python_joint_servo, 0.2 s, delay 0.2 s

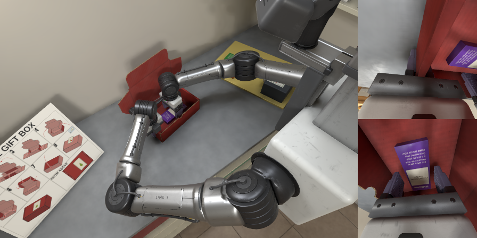R joints 72 -1 -82 67 70 -90 -27, 549 95 43, 0 0 -100, 100 7 0, 70. L joints 57 43 -65 100 67 -95 57, 518 232 29, 0 0 -100, 9 -100 0, 9. Torso joints 460. Base. Camera 20 410 880, 46 -30 -83, -64 -76 -8
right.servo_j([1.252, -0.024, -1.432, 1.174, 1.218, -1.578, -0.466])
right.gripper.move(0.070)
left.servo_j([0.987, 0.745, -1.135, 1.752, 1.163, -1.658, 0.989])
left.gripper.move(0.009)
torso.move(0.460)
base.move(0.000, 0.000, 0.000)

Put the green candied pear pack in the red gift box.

right.servo_j([1.326, 0.065, -1.352, 1.319, 1.280, -1.701, -0.376])
left.servo_j([0.987, 0.745, -1.136, 1.751, 1.163, -1.656, 0.979])
left.gripper.move(0.000)
